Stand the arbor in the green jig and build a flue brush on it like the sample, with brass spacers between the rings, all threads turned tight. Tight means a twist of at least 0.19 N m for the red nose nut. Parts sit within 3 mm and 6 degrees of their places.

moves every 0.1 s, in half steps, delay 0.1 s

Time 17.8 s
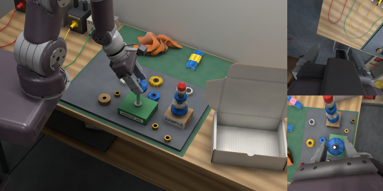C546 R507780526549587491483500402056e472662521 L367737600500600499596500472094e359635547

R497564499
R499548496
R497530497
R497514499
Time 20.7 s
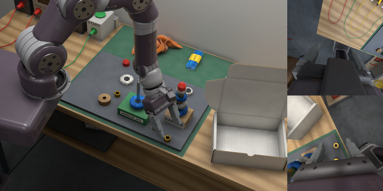C546 R531796493535587465430499429068e499678507 L367737600500600499596500472094e359635547

R497500499
hold
hold
R500512500502500499466
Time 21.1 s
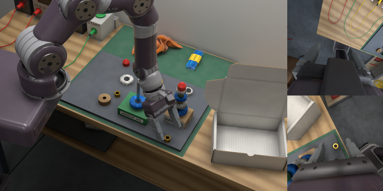C546 R531798493535587464429500430068e499680508 L367737600500600499596500472094e359635547

R502526499
R499530498
R499526498
R499524498
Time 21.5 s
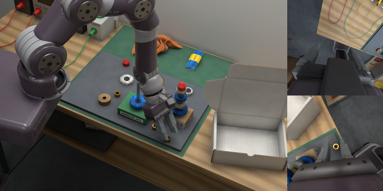C546 R531802493535587465429500430034e500684508 L367737600500600499596500472094e359635547

R497520499
R497510499
R497502499
hold
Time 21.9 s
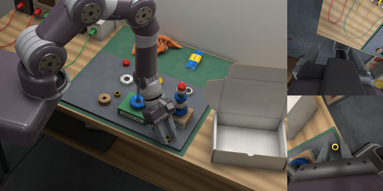C546 R531807493535587465429500430034e501688508 L367737600499600499596500472094e359635547

hold
R500498500500500500480
hold
R497498499
hold
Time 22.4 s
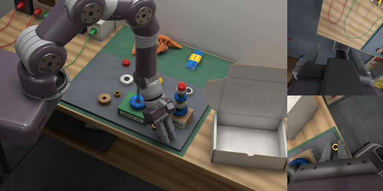C546 R531807493535587465429500430020e501688508 L367737600499600499596500472094e359635547

R497484499
R496462501
R489436510
R477416525
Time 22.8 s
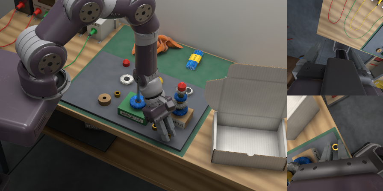C546 R531803493535587465429500430020e500685508 L367737600499600499596500472094e359635547

R465408540
R460406548
R455410552
R452414557
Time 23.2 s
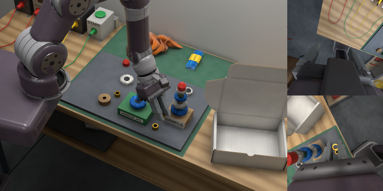C546 R525785501536587465429501429020e492667513 L367737600499600499596500472094e359635547

R451420560
R450426562
R447440561
R452462555
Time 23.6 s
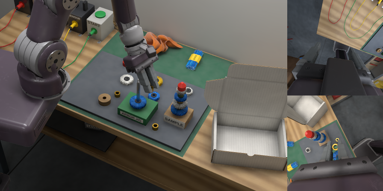C546 R515767514536587465429501429020e479652518 L367737600499600499596500472094e359635547

R464490542
R480516526
R491524512
hold
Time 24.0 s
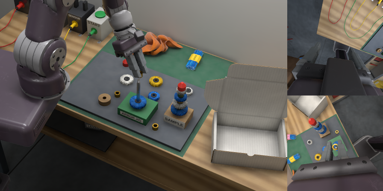C546 R507764524535587464429500430020e472650522 L367737600500600499596500472094e359635547

hold
R497498497
hold
R497502499
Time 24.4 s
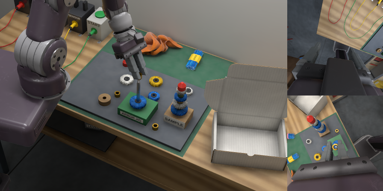C546 R507766524535587465429500430020e473652523 L367737600500600499596500472094e359635547

R500508500
R499518498
R499524498
R499528498
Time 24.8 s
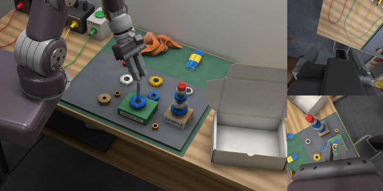C546 R507768524535587465429500430020e473653524 L367737600500600499596500472094e359635547

R497534499
R497546499
R499562498
R499568498
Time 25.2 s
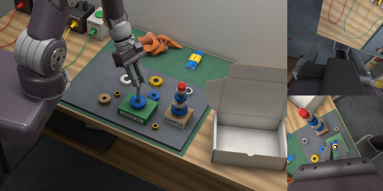C546 R507776524535587464429500430020e475660528 L367737600500600499596500472094e359635547

R497564499
R497550499
R499534496
R499520496
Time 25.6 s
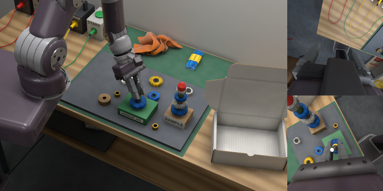C546 R507790525535587464429500430020e477672532 L367737600500600499596500472094e359635547

hold
hold
hold
R497498499500500500540
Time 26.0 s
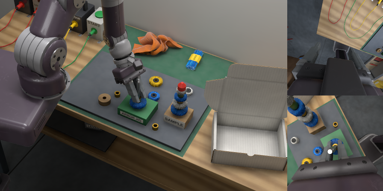C546 R507793524535587465429500430020e478675532 L367737600500600499596500472094e359635547

R497498499500500500540
R499498498500500500535
hold
hold
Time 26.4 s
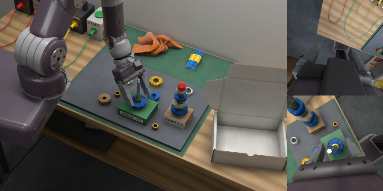C546 R507793524535587465429500430069e478675532 L367737600500600499596500472094e359635547

hold
R499486498
R499464498
R498440501
R497418503500498500500
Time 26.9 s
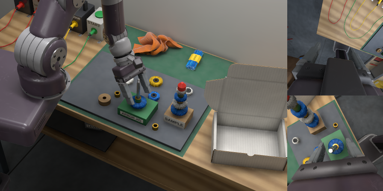C546 R507789524535587465429500430069e477672531 L367737600499600499596500472094e359635547

R495414515
R489428534498496501500
R482452557498494501500
R475478581498492501500
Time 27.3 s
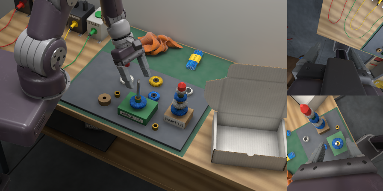C546 R506773528536587466431500428069e473658528 L367737600500600499596500472094e359635547

R473506592500490500500
R473530592500490500500
R475550585500490500500
R477566574500490500500
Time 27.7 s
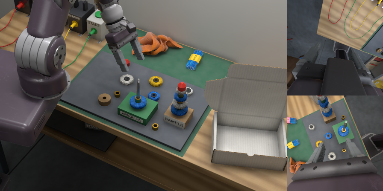C546 R500773547538586467435500424069e466662536 L367737600499600499596500472094e359635547

R481578560503490501500
R486586543503490501500
R490580527
R496562512502496499500
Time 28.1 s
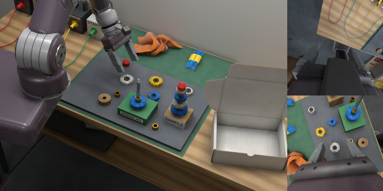C546 R496789561540586469441499419069e463679545 L367737600500600499596500472094e359635547

R499538503
hold
R499502498
hold
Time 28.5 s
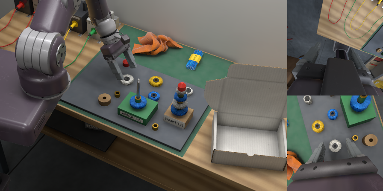C546 R496798562541586470442499419069e462687547 L367737600500600499596500472094e359635547

hold
R503512501500500500496
R505524502
R504528501
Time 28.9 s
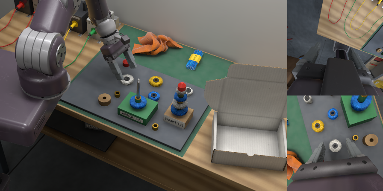C546 R496799563541586471442500418064e463689548 L367737600500600499596500472094e359635547

R502528499
R502524499502498499500
R499520498
R499512498
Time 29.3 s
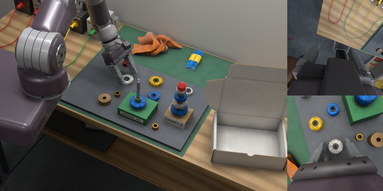C546 R497805563541586471442500418065e463695548 L367737600500600499596500472094e359635547

hold
hold
hold
R499498498500500500479
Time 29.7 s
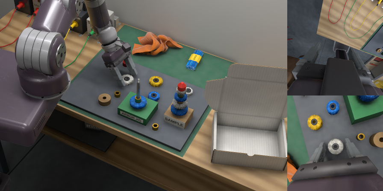C546 R497807563541586471443500418065e463696548 L367737600500600499596500472094e359635547

hold
hold
hold
R499486498
R501466496
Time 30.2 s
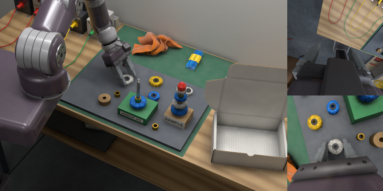C546 R497807563541586471443500418049e463696548 L367737600500600499596500472094e359635547

R501442491501498502500
R504422482500494500500
R510410467500490500500
R512410456498488501500
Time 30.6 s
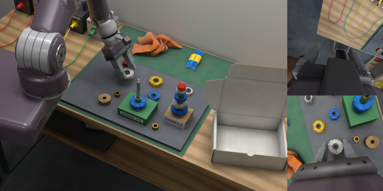C546 R497796562542587473445501417049e463684546 L367737600500600499596500472094e359635547

R515412446498488501500
R517418439497486499500e509412459 Le501502504
R519422432497486499500
R519428428497486499500
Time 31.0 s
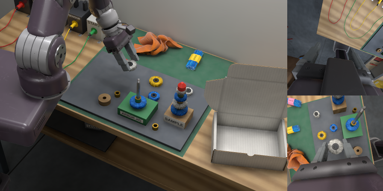C546 R500778551544587478453501412049e464664538 L367737600500600499596500472094e359635547

R522434422498486501500
R522444418500488500500
R522462422499490498500
R519484432497492499500
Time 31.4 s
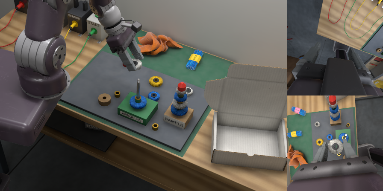C546 R504764536546587482463501407049e466649524 L367737600500600499596500472094e359635547

R513506451
R505522473500498500500
R502524489500498500500
R500512494
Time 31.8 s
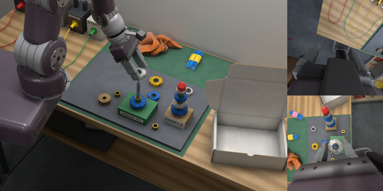C546 R507764525547587484467500406049e469648518 L367737600500600499596500472094e359635547

hold
hold
hold
R500504500
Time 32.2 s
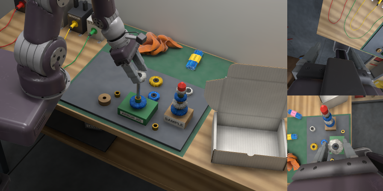C546 R507766525547587484467500406049e469649519 L367737600500600499596500472094e359635547

R501512502
R501520502
R499524498
R497526499
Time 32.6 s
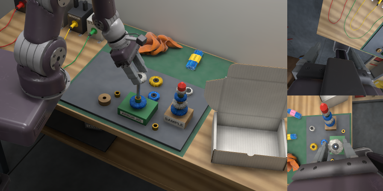C546 R507769525547587483467500406049e470652520 L367737600500600499596500472094e359635547

R497530499
R499544498
R499558498
R499558498
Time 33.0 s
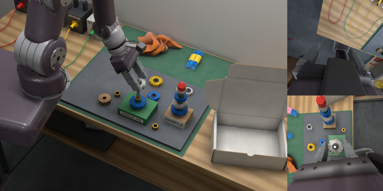C546 R507776525547587483467500406049e472659523 L367737600500600499596500472094e359635547

R499548498
R497534497
R497524497
R499512498
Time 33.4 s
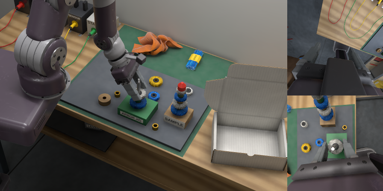C546 R507787525547587483467500406049e474669526 L367737600500600499596500472094e359635547

R499502498
hold
hold
R499500498500500500513
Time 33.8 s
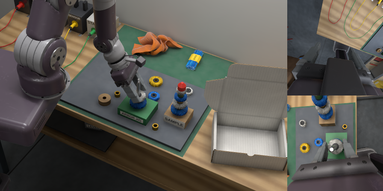C546 R507789525547587484467500406049e474670526 L367737600500600499596500472094e359635547

hold
hold
R499498498
R499486498
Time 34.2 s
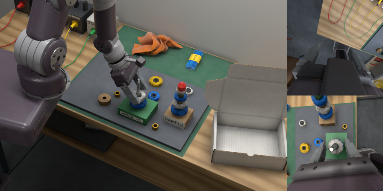C546 R507789525547587484467500406062e474671526 L367737600500600499596500472094e359635547

R499466498500498500500
R496444501500494500500
R493422505500488500500
R487416511499482498500
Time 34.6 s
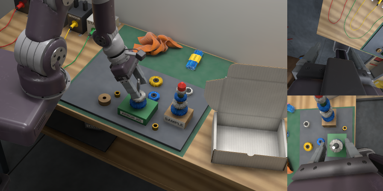C546 R507780526547587485470500405062e472664524 L367737600499600499596500472094e359635547

R478426521499478498500
R469450532500478500500
R461480539500478500500
R456514545500474500500
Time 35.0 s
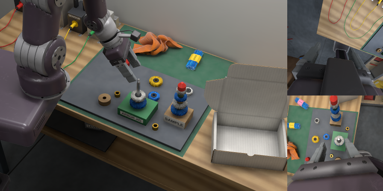C546 R501767531550587493485500401062e465651519 L367737600500600499596500472094e359635547

R455542546500470500500
R457564541500468500500
R463580534501468502500
R471586527501470502500e492580532 Le503500501
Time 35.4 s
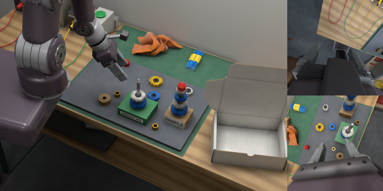C546 R492778541551586503507499400062e459658525 L367737600500600499596500472094e359635547

R479588518501474502500e497582529 Le499500503
R486574509503480501500
R492556503503486501500
R497532499
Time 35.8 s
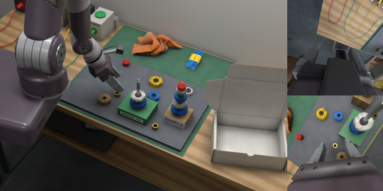C546 R489795545549586512524500403062e458675531 L367737600500600499596500472094e359635547

hold
hold
hold
R499512503500500500472
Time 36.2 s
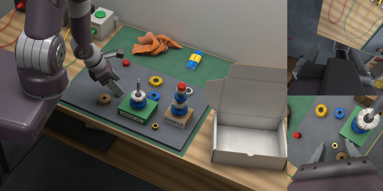C546 R488798545548587513525500403062e458679531 L367737600500600499596500472094e359635547

R500526506
R500530506
R499526504
R500524500
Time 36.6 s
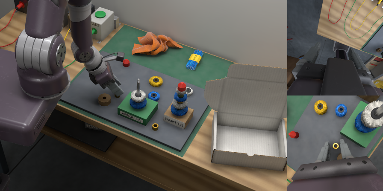C546 R489803546548587512525500403034e458683533 L367737600500600499596500472094e359635547

R499520498
R499512498
hold
hold
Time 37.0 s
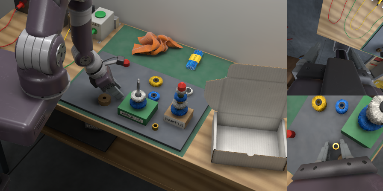C546 R489807546548587513525500403034e458688534 L367737600500600499596500472094e359635547

hold
R499498496500500500480
hold
hold
hold
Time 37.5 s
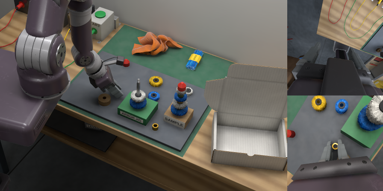C546 R488807546548587513525500403020e458688534 L367737600500600499596500472094e359635547

R501488497
R501466497
R506442494
R515420482
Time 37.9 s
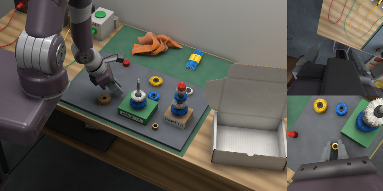C546 R489802546548587513525500403020e458685533 L367737600500600499596500472094e359635547

R522410473
R530406466
R535408462
R539408459
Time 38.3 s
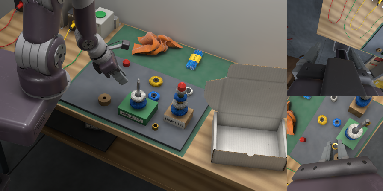C546 R494783540548587513526501403020e461667525 L367737600500600499596500472094e359635547

R540412456
R541420454
R541438454
R537462460
